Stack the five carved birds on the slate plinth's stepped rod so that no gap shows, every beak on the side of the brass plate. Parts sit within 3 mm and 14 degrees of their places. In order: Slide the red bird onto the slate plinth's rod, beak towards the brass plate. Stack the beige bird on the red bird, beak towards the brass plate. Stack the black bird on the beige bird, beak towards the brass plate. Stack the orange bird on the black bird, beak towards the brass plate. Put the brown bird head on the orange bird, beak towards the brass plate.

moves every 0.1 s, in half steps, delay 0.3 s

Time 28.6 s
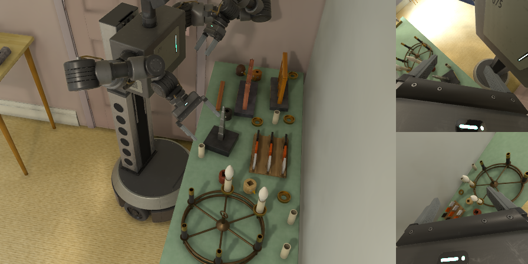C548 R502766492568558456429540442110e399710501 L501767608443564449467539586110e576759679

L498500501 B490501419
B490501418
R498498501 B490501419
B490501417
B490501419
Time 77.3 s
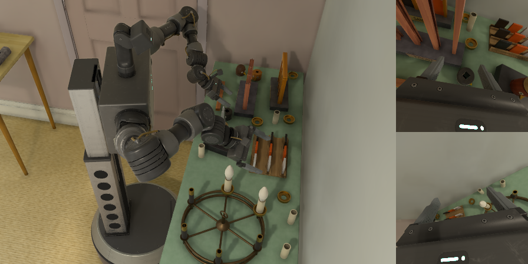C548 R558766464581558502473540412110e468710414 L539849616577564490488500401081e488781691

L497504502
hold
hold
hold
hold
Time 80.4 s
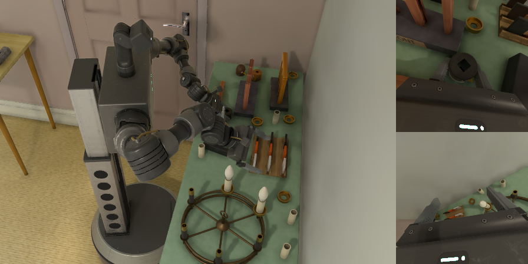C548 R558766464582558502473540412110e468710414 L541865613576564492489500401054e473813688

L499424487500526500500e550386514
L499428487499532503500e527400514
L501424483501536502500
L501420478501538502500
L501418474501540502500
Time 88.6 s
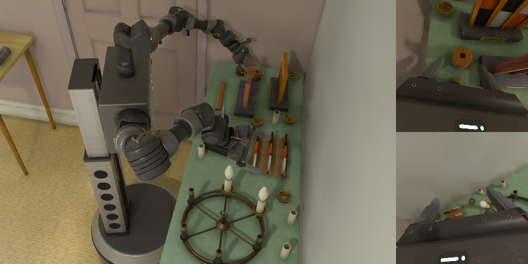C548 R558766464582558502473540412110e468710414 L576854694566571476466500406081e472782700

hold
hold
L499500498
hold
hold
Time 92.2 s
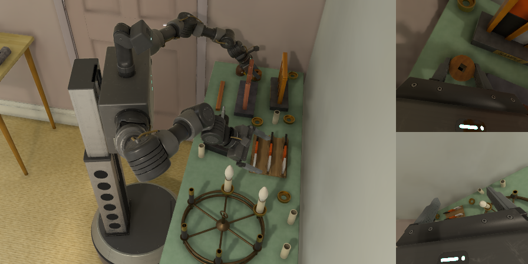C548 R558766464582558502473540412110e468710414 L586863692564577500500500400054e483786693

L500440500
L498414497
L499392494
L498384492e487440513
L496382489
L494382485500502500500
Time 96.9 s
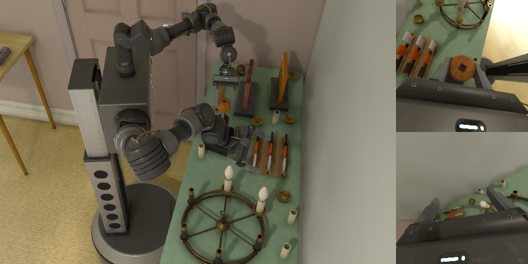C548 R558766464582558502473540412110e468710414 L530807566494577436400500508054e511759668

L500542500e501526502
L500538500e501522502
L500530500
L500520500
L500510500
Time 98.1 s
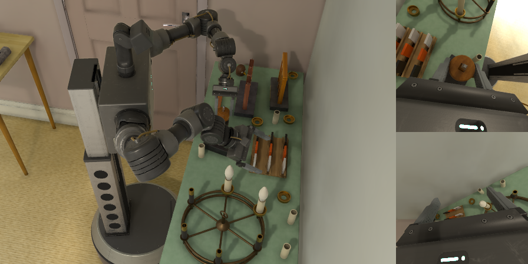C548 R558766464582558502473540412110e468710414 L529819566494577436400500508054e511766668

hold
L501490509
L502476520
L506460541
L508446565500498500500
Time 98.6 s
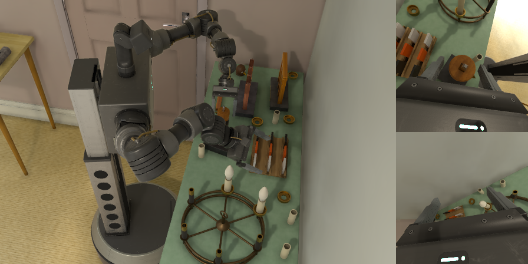C548 R558766464582558502473540412110e468710414 L529820566494577436400500508081e511766668

L512450586502490499500
L517470604504480500500
L523492610507472500500
L528508614510466501500
L529518611510462501500e436498552
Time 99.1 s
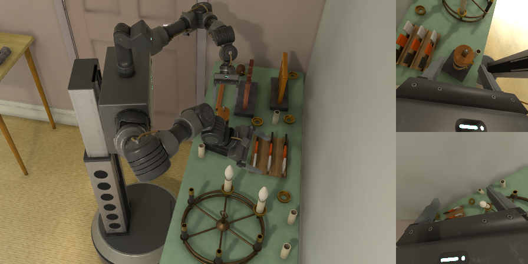C548 R558766464582558502473540412110e468710414 L532809581498577437400500503081e500760681

L528524609511460503500e440498545
L526524610511460503500
L527524612511462503500
L527526612509462504500
L527526612509460504500
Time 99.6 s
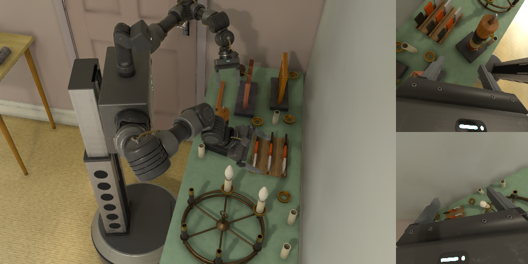C548 R558766464582558502473540412110e468710414 L538812610516582445404499471081e483760694

L525528613510460506500
L525528613510460506500
L524530611509460507500
L523532610509460507500
L523536610509462507500e483502507
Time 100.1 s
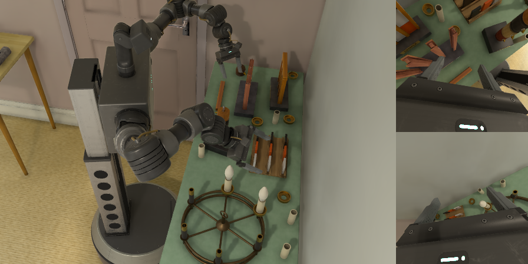C548 R558766464582558502473540412110e468710414 L544819639529587460420499440081e472763700

L522538608507462508500
L524540607507460508500
L522544603507460508500
L521550602505460509500
L522554601505460509500
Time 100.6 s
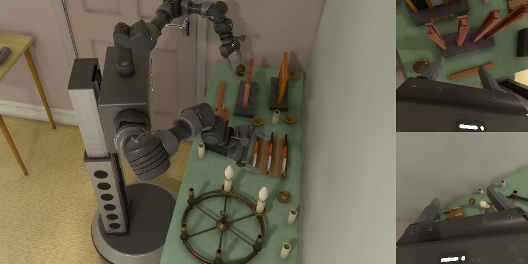C548 R558766464582558502473540412110e468710414 L550828668534591477445499416081e469765702

L523560593505464509500
L523566586504470507500
L521564567503480505500
L517556541501488502500
L515536517
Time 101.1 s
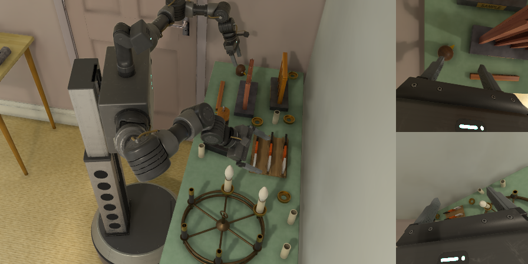C548 R558766464582558502473540412110e468710414 L555842694532595492477499403081e474769700

L508516505
hold
hold
hold
L503516498
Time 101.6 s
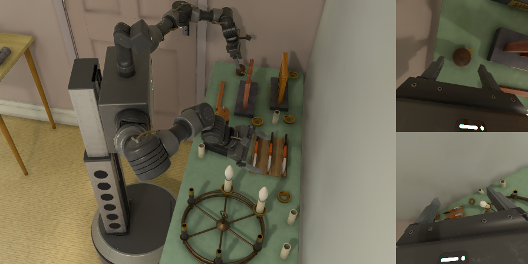C548 R558766464582558502473540412110e468710414 L558852702531595495484499401081e478773698

L508534498
L515554498501502502500
L517564497
L517558497500502500500
L512542497
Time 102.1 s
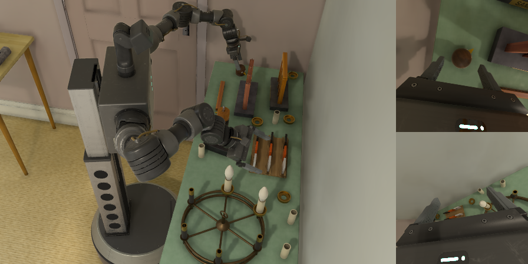C548 R558766464582558502473540412110e468710414 L559857702531595495484500401081e481776696

L506522499
hold
hold
L500498500500500500460
hold
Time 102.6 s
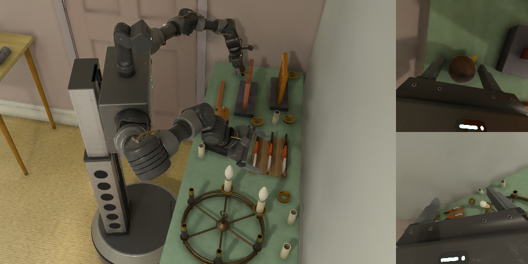C548 R558766464582558502473540412110e468710414 L562868702530595494483500401081e485781693

hold
hold
hold
hold
L500496500
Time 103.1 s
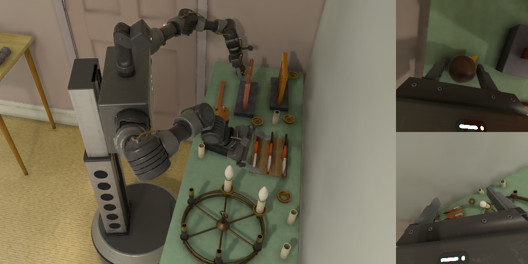C548 R558766464582558502473540412110e468710414 L562868702530595494483500401056e485781693

L498480497
L493458488500502500500
L482436469500510500500e471460522
L473422451500520500500
L468428442500532500500
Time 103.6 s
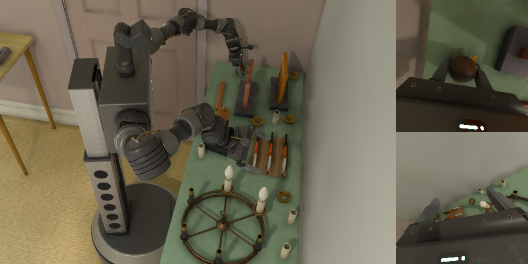C548 R558766464581558502473540412110e468710414 L562864701530595494482500402054e483779694

L470440441500538500500
L471452443498542501500
L474458444498542501500
L474458444498542501500
L471460443500540500500
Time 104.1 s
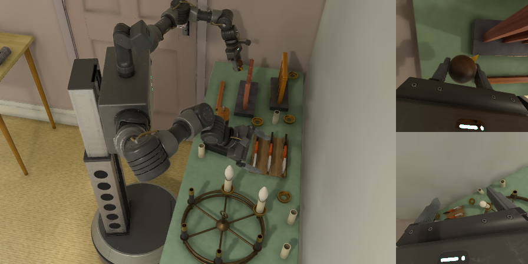C548 R558766464582558502473540412110e468710414 L555847687528595487457501410054e476770699

L472460440500540500500
L472462440501540502500
L473464439499542503500
L473464439498542501500e509472492
L473464439498542501500e509462492
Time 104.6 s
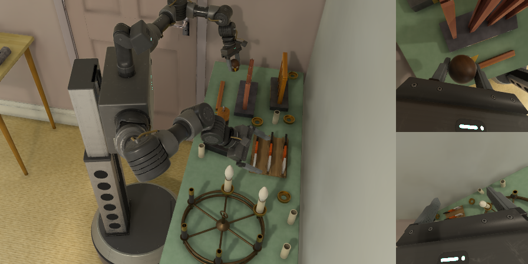C548 R558766464582558502473540412110e468710414 L548837672522595478427501431054e474765700

L472464440500540500500e508464493
L472466440500540500500e513462487
L473468439500540500500e513460487
L475468438498540501500e519458482
L473468439498540501500e519466482
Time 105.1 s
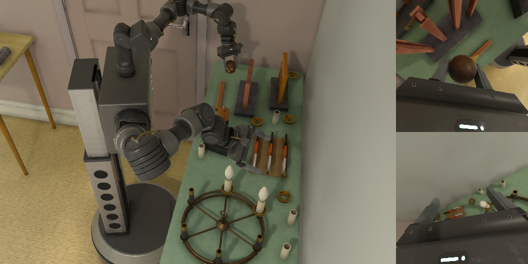C548 R558766464582558502473540412110e468710414 L541828656512595472407500462054e476757698

L475468438500542500500e522460478
L475468438500542500500e523462477
L475468438500540500500e528466472
L477470437500540500500e529472471
L478472436498540501500e532470467
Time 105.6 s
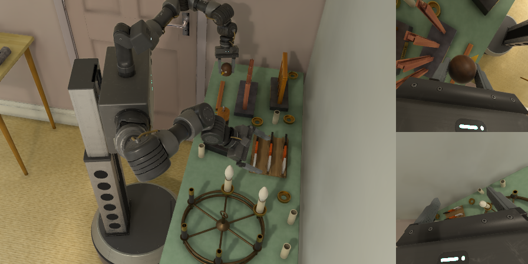C548 R558766464582558501473540412110e468710414 L535820640501595469400500499054e481747693

L478472436498540501500e532472467
L479474438500540500500
L481474437500540500500
L482476434500540500500e533458450
L484476433500542500500e532452444
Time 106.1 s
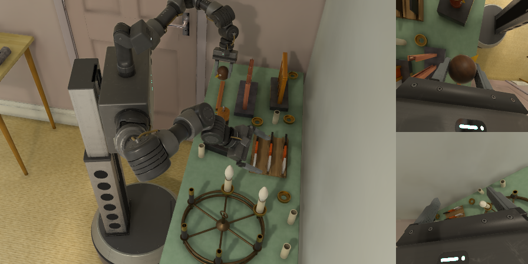C548 R558766464582558501473540412110e468710414 L529813624490595471406500534054e489739685

L485478435500540500500e533460441
L486478434498540501500
L491480433498540501500
L494482434500540500500
L495484433500540500500
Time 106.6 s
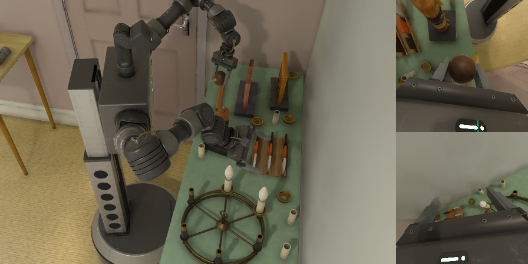C548 R558766464582558502473540412110e468710414 L525807606480595477425500566054e499730671

L497486432500540500500
L500488430500540500500
L503490426500540500500
L511494417500536500500
L516496409500530500500
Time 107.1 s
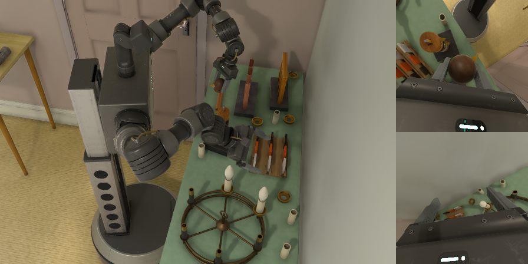C548 R558766464582558501473540412110e468710414 L524803589473595486453500589054e508723651

L519500422500518500500
L516502444
L509502472
L501502495497500499500
L499500503
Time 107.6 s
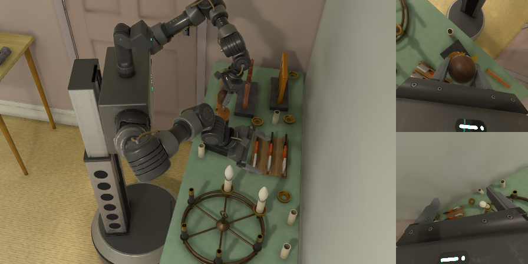C548 R558766464582558502473540412110e468710414 L528802569470595493474499596054e514721627

hold
hold
L500510500
L498522501
L498528501
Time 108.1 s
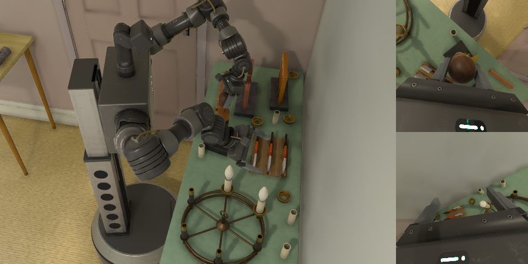C548 R558766464582558502473540412110e468710414 L528802568470595491474501597054e514722627

L501526502
L500526500
L500528500
L500524500
L500518500
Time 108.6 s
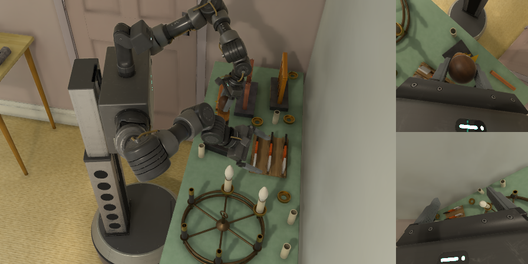C548 R558766464582558502473540412110e468710414 L528809568470595491474500596054e517726627

L500510500
hold
hold
L500504500500500500527
hold
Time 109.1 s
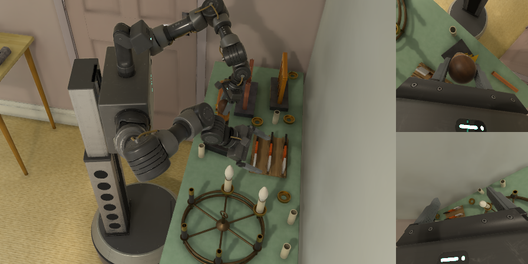C548 R558766464582558502473540412110e468710414 L528813568470595492474500596054e518728627

hold
hold
hold
hold
L500496500
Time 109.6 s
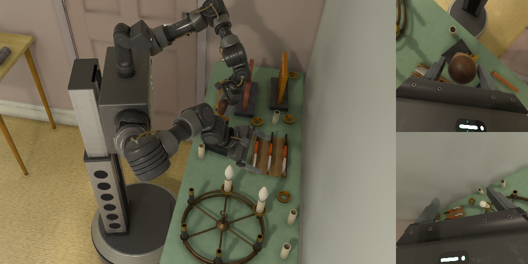C548 R558766464582558502473540412110e468710414 L528813568470595492474500596081e518728627

L504484502
L509468504
L515444505
L514426504e468438484
L499418503e458426488
L478420499
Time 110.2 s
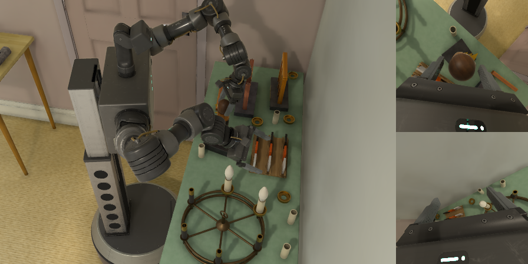C548 R558766464582558502473540412110e468710414 L530809568470595492474500596081e516724626

L454432493
L439450492
L445468493
L457480495
L476492495
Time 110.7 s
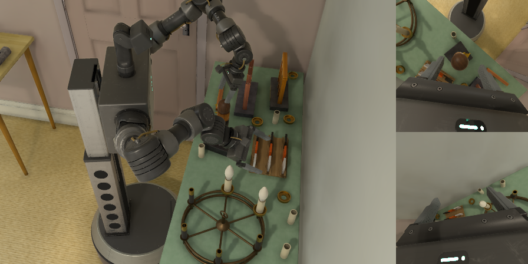C548 R558766464582558502473540412110e468710414 L525790568471595492474500597081e507710627

hold
hold
hold
hold
hold
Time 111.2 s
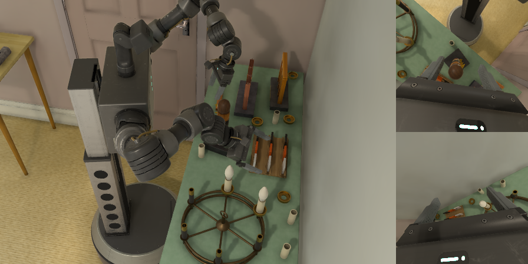C548 R558766464582558502473540412110e468710414 L517786567471595492474500596081e505709629

hold
hold
hold
hold
hold
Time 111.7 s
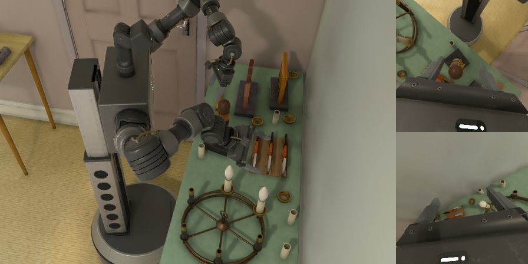C548 R558766464582558502473540412110e468710414 L517786567470595492474500596081e506709629

hold
hold
hold
hold
hold
